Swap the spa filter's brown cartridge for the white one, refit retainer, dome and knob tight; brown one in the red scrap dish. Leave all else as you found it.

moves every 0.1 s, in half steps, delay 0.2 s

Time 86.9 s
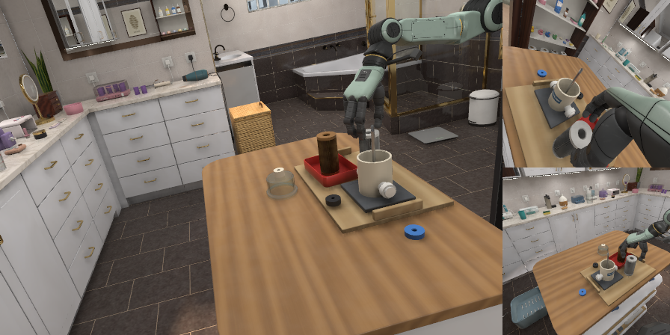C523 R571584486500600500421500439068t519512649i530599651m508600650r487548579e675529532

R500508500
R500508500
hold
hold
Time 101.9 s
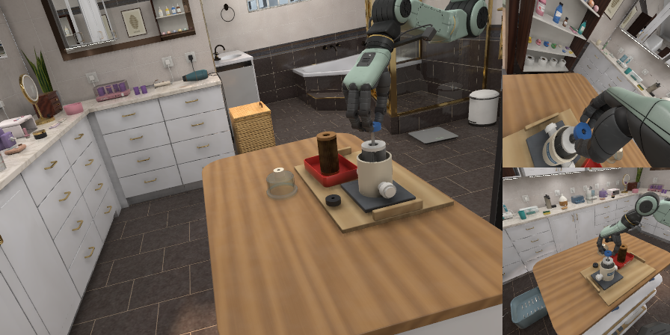C523 R564569451500600500421500439032t519531648i531582650m508582650r487551567e654529522

R500510500
R500510500
R500510500
R500510500
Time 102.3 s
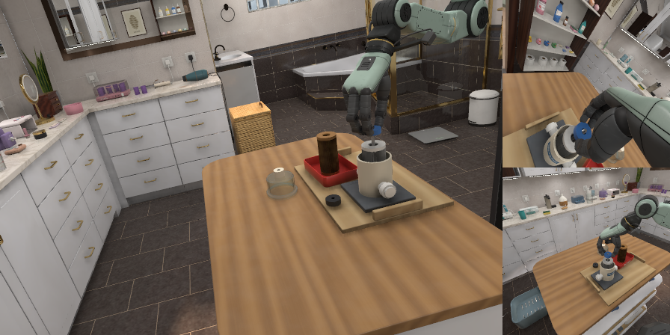C523 R564571451500600500421500439032t519531649i531582650m508582650r487551567e654529522

R501510501
R501510501
R500512500
R500512500
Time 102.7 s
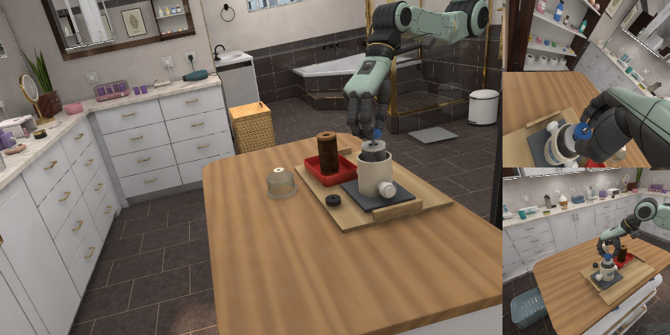C523 R564573452500600500421500439032t519531648i531582650m508582650r487551567e654529522

R500510500
R500510500
R500510500
R500510500
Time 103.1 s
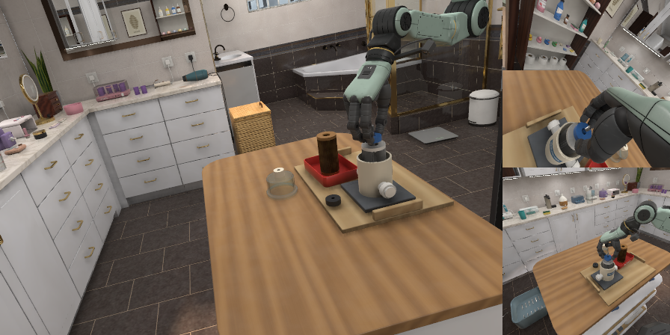C523 R564576451500600500421500439032t519531648i531582650m508582650r487551567e655529522

R500510500
R500508500
hold
hold
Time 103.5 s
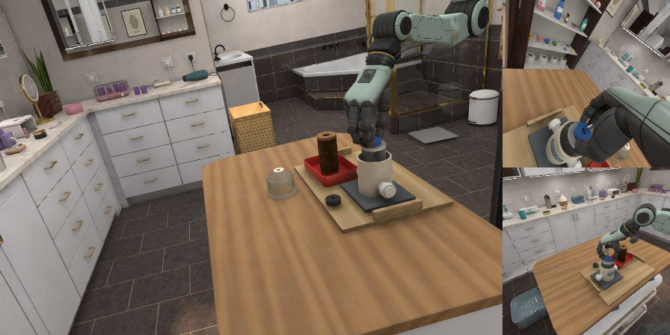C523 R564578451500600500421500439032t519531649i531582650m508582650r487551567e655529523

Rt501507499i500496500r500501500
Rt500502500i500499500m500499500
Rt500499500i500501500m500501500r500499500
Rr500499500
Rt500499500i500501500m500501500
Ri500501500m500501500
Rt500497500i500503500m500504500
Rt500492500i500507500m500508500r500499504
Rt500493500i500507500m500510500r500499506
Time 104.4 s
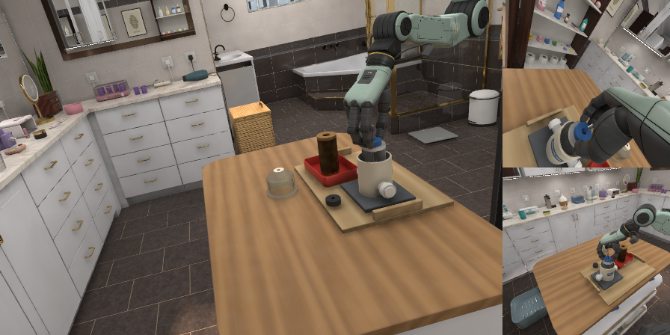C523 R564578451500600500421500439036t519529649i531584650m508583650r487550567e655529523

Ri500504500r500497508
Rm500502500r500499507
Rm500498500r500500506
hold
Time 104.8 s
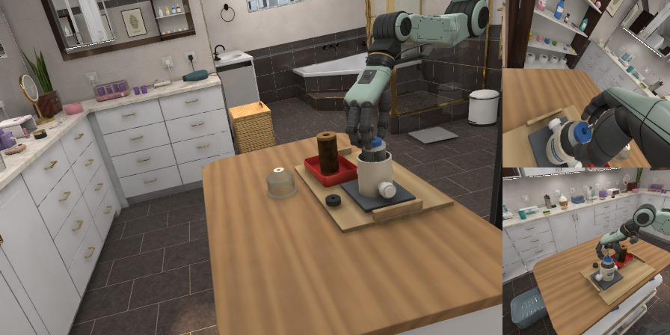C523 R564578451500600500421500439051t519522649i531591650m508593650r487548574e655529523

Rr500500502
R500496500r500500501
R500488500
R500478500
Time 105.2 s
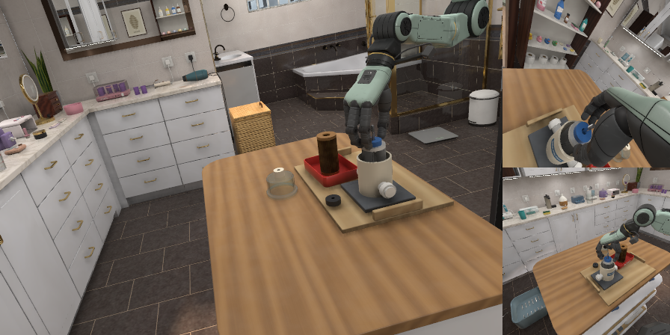C523 R564578451500600500421500439051t519521649i531591650m508591650r487548579e655529523

R500460500
R500446500
R499450501
R496464504t500502500i500498500m500499500
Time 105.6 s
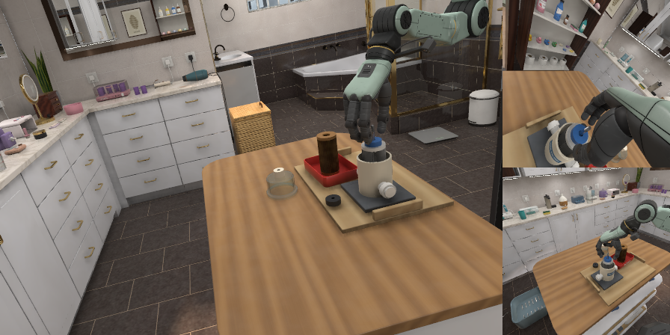C523 R564571451500600500421500439050t519521649i531591650m508591650r487549579e654529522

R481484509t500501500i500499500
R462502518t500505500i500498500m500498500r500500499
R442516528t500501500m500499500r500500501
R426526537
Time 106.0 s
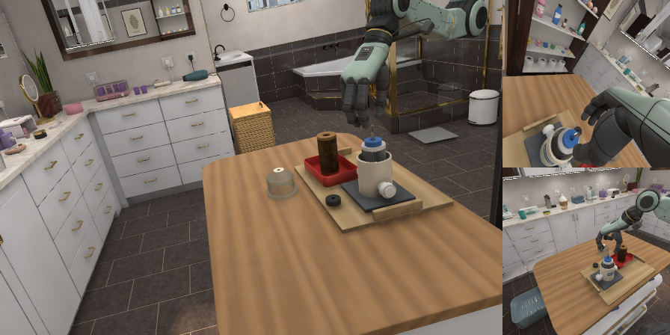C523 R561565453500600500421500439048t519522649i531589650m508590650r487549579e651528521

R417530542t500504499i500497500m500498500r500500499
R417534542t500501500i500499500m500499500r500500499
R417536542t500502500
R420538542t500505500i499498500m500498500r500500499
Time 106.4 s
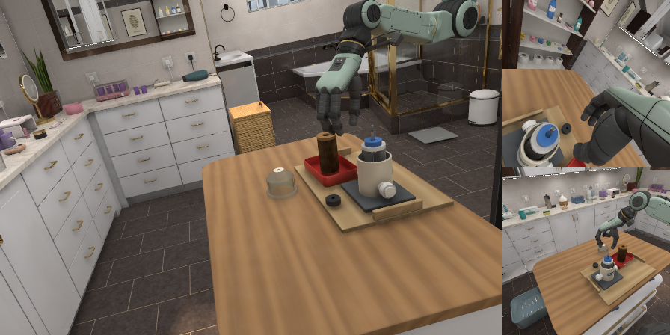C523 R544571461501600500421501439043t519525648i531587650m508588650r487549579e641526519

R420540542t501500500i500499500m500499500r500500501
R418542541t500499500
R418542541i500501500
R423544539
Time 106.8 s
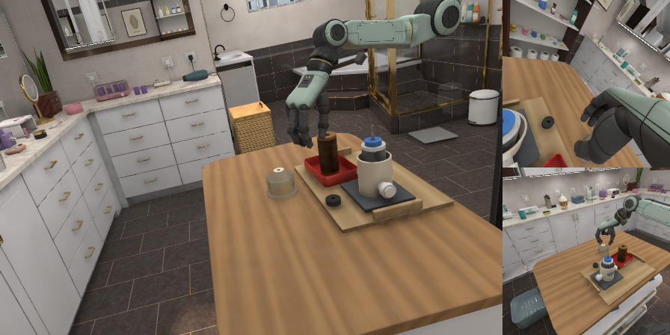C523 R526579470501600500421501439040t520528649i531586650m508587649r487548579e627521518

R430544536
R440542529
R458536522
R475528511
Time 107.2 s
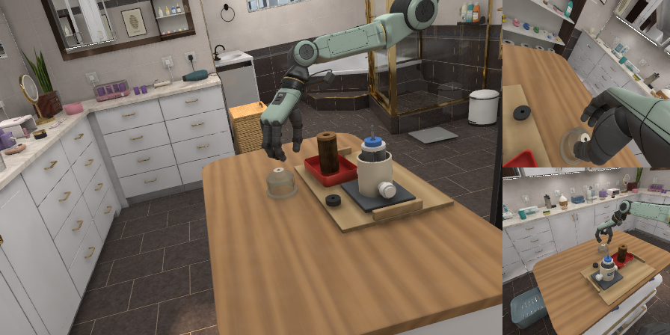C523 R510589478501600500421501439042t520526649i530587650m508587649r487549580e611513518

R490516504
hold
hold
hold
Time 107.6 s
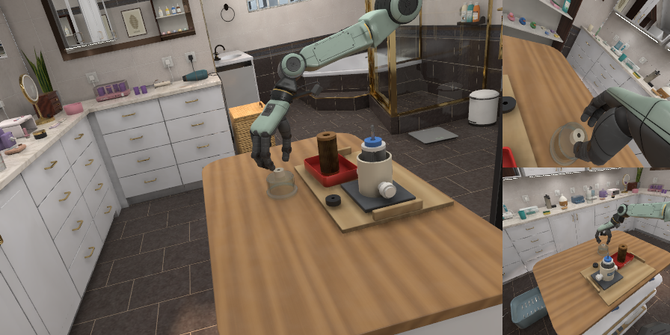C523 R505594480501600500421500439042t520526649i530587650m508587649r487549580e606510518

R501504501
R501510501
R503512500
R501510499
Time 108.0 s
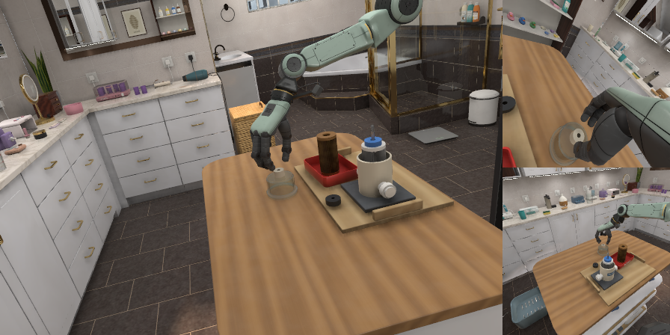C523 R505595481500600500421500439042t520526649i530587650m508587649r487549580e606510518

R500510500
R500510500
R500510500
R500510500
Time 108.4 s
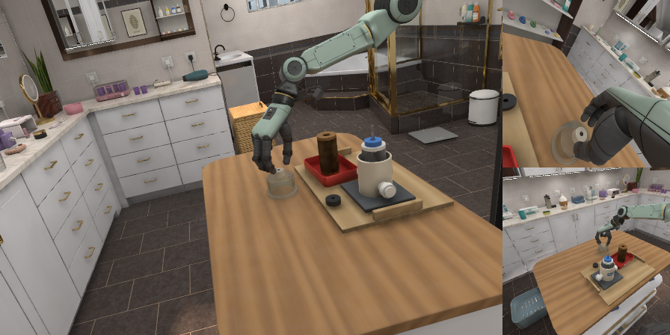C523 R505597481500600500421500439042t520526649i530587650m508587649r487549580e605509518

R500508500
R500508500
R500510500
R499510501
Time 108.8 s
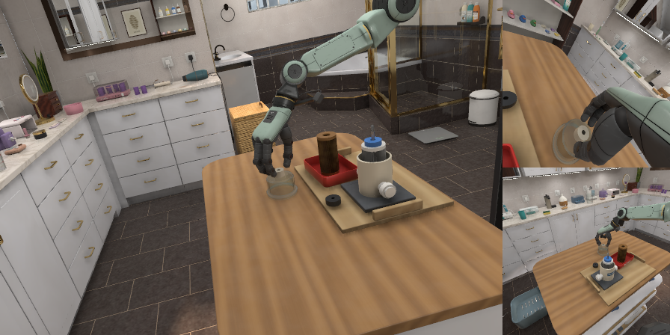C523 R505599481500600500421500439042t520526649i530587650m508587649r487549580e604509518

R500508500
hold
hold
hold
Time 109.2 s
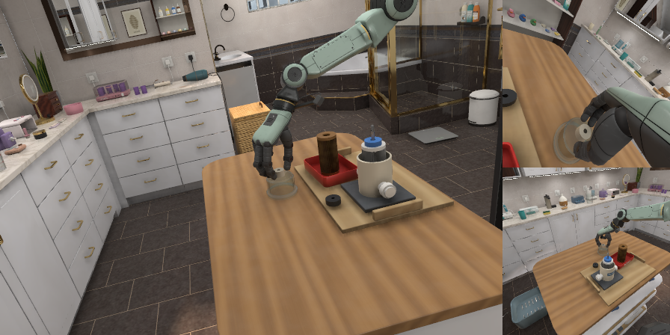C523 R505601481500600500421500439042t520526649i530587650m508587649r487549580e603507518

Rt500501500i500499500
Rt500505500i500495500m500496500
Rt500508500i500492500m500493500
Rt500510500i500490500m500490500
Rt500510500m500489500
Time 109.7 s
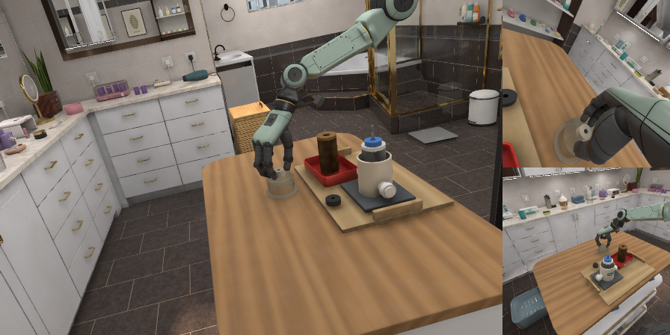C523 R505601480500600500421500439034t520530649i530582650m508583650r487549580e603507518

Rt500504500i500495500m500495500
Rt500500499i500499500m500500499
Rt500505498i500497499m500498498r500500498
Rt501511497i499495498m500496498r500500496
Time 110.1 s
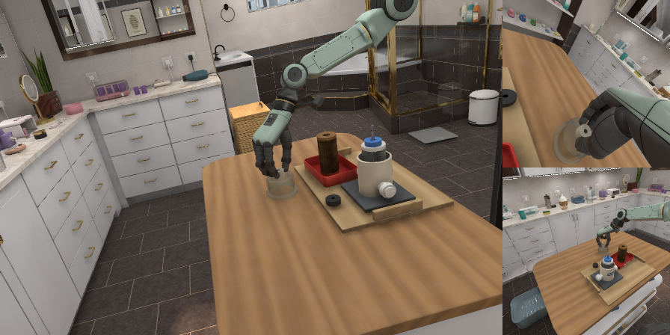C523 R505601480500600500421500439024t520534649i531576650m508577650r487549580e603507518

Rt501513497m500495498
R500498500i499494498m500494498r500500496
R500490500t501512497r500500497
R500480500r500500497
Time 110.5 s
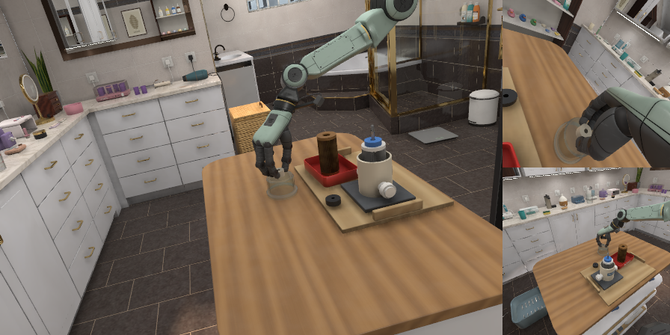C523 R505601480500600500421500439022t520536648i531576650m508577649r487549576e603508518

R506464498r500501497
R517448493
R528440486r500501497
R535440482
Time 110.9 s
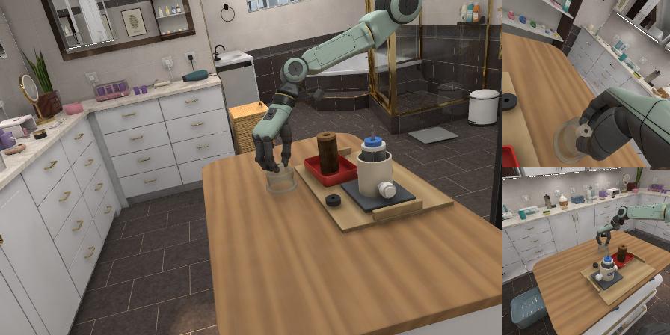C523 R507594480500600500421500439022t519536648i531576650m508577649r487549572e609512518

R541440477r500501497
R550436475
R555430472
R560428468t502512497r500501499
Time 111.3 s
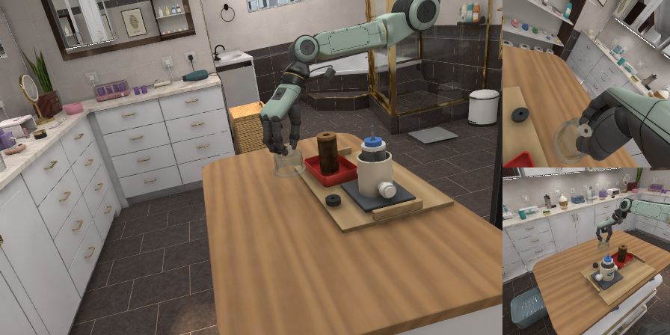C523 R516580475500600500421500439022t519536648i531576650m508577649r487550569e621519518

R563428468
R566430466
R567432464
R567434464
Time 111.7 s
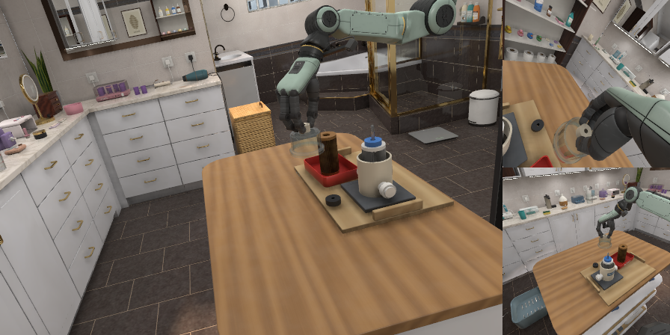C523 R528566469499600500421499439022t520536648i531576650m508577649r487551568e629522518

R569436463
R573440462
R575444460
R575454460
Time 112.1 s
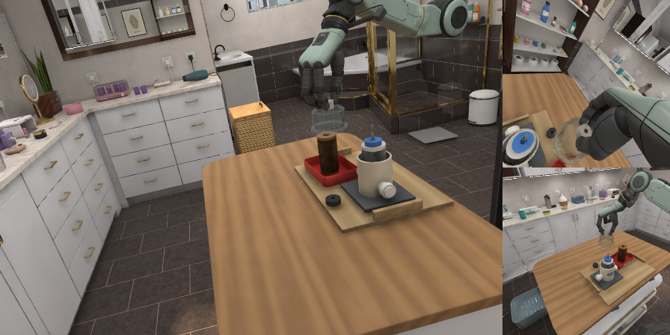C523 R545550461499600500421499439022t520536648i531576650m508577649r487551568e639525517

R573468462
R560490468
R543516476
R522540486
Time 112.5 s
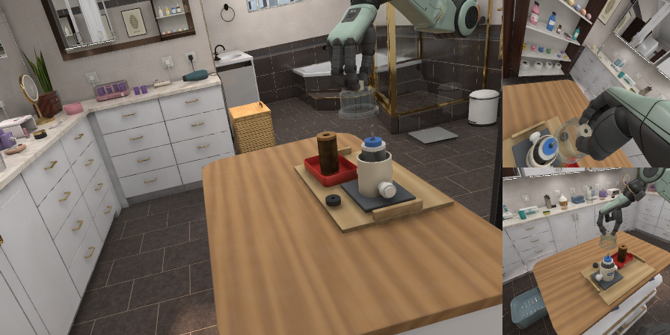C523 R560543453499600500421500439022t520536648i531576650m508577649r487551568e645527517

R509556495
R501562499
R503562500
R503548500
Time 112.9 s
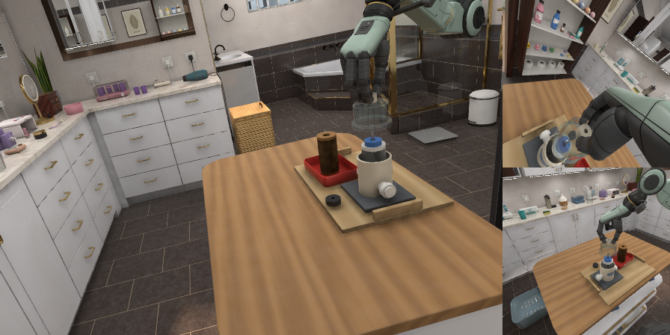C523 R563554451500600500421501439022t520536648i531576650m508577649r487551568e650528519

R500534500
R500518500
hold
hold
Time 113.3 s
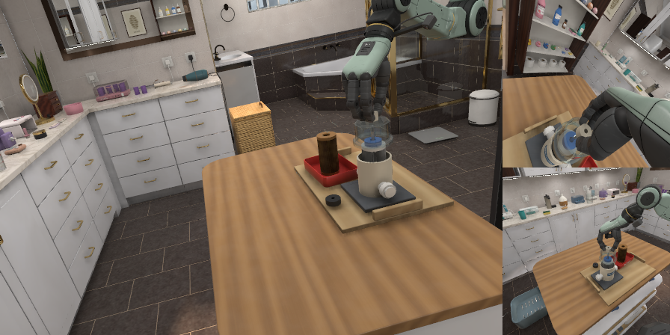C523 R564563451500600500421500439022t520536648i531576650m508577649r487551568e652528521

hold
R500504500
R501508499
R501510499
R500508500
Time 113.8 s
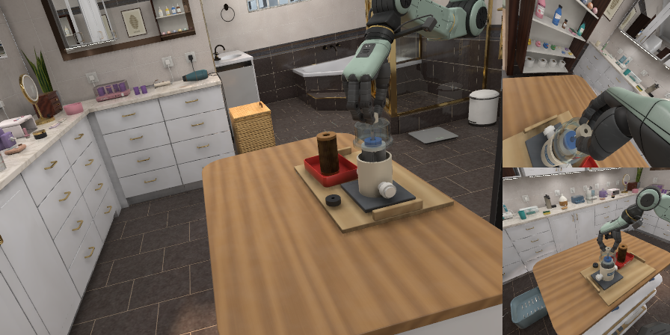C523 R564563451500600500421500439022t520536648i531576650m508577649r487551568e653528521

R500508500
R500510500
R501510501
R501510501
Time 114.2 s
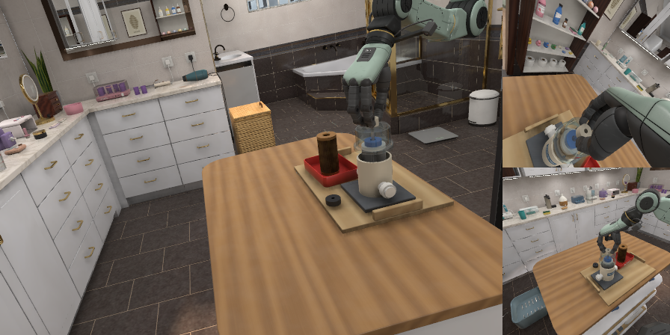C523 R564566451500600500421500439022t520536648i531576650m508577649r487551568e653528521

R500510500
R500508500
R500508500
R500510500
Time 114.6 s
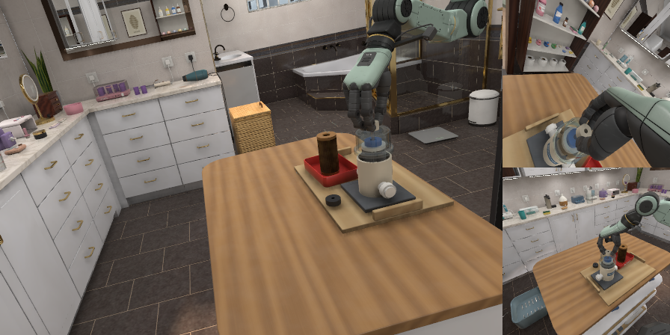C523 R564568451500600500421500439022t520536648i531576650m508577649r487551568e654529522

R500510500
R501510501
R501510501
R500510500
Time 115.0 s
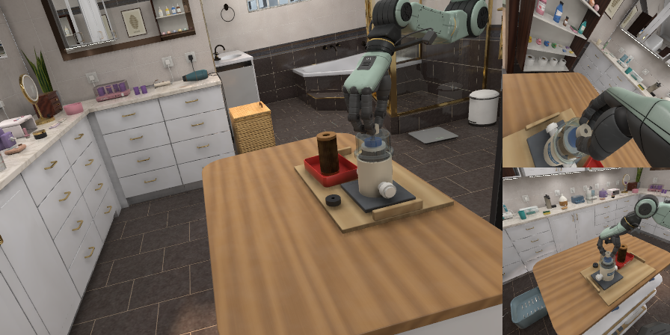C523 R564570451500600500421500439022t520536648i531576650m508577649r487551568e654529522

R500508500
R500508500
hold
hold
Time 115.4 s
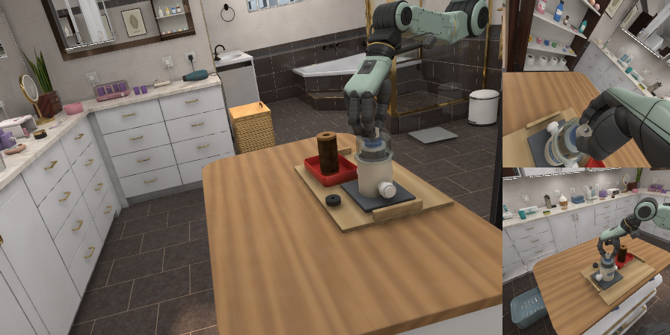C523 R564573451500600500421500439022t520536648i531576650m508577649r487551568e654529522

hold
R500502500t502509498i499496499m499496499
Rt501503500i500499500m500499500
Rt500499500i500501500m500501500
hold
Rt500499500i500501500m500501500
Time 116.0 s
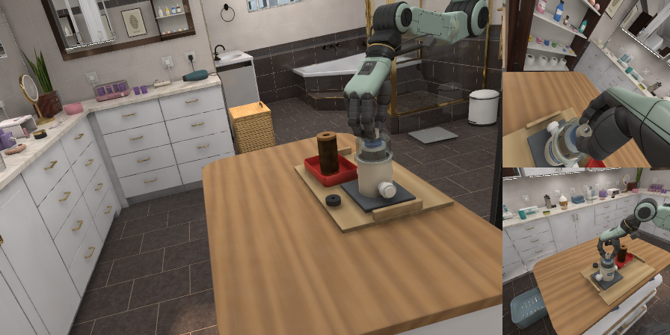C523 R564573451500600500421500439025t520534649i531577650m508578649r487551568e654529522

Rt500499500i500501500m500501500
Rt500497500i500503500m500503500
Rt500492500i500507500m500508500r500499503
R500500500t500490500i500508500m500508500r500498507
Rt500490500m500505500r500497508
Rt500493500i500504500r500498508
Rt500499500
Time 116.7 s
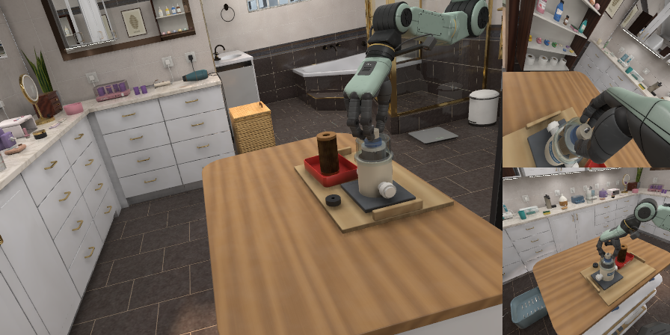C523 R564573451500600500421500439040t520526649i531584650m508586650r487550572e654529522

Rt500502500r500500503
Rt500503500
R500498500r500500501
R500490500
